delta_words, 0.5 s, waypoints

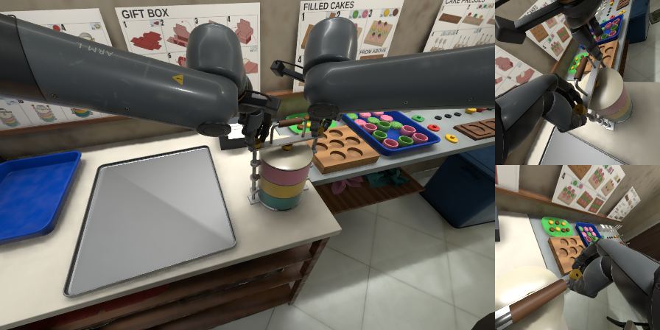R 174 289 439, 0 100 0, 60 0 80, 20, tips 16 28 123, 25 65 124, 6 64 124, -14 42 57. L 19 288 385, -1 100 1, -47 0 -88, 20, tips 17 -28 123, 25 -65 124, 6 -64 125, -14 -43 56. Base. Head -7 43. Camera 512, 0 69 73, 100 0 0

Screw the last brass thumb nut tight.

R right 1 near 1 ccw 31 open 7t499497500i500504500m500505500r500499500 L right 2 away 1 ccw 14 open 8t500505500i500497500m500496500r500500500 B500500500
